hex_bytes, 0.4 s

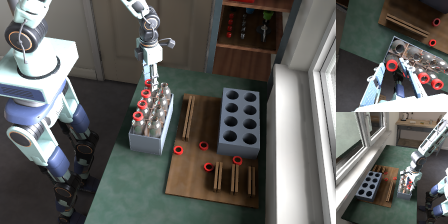R -57 911 976, 0 100 0, 47 0 -88, 52. Base. Camera 1101, 1 75 66, 100 -1 0

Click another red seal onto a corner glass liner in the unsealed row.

84388D5C67FD80281E9BC800800800
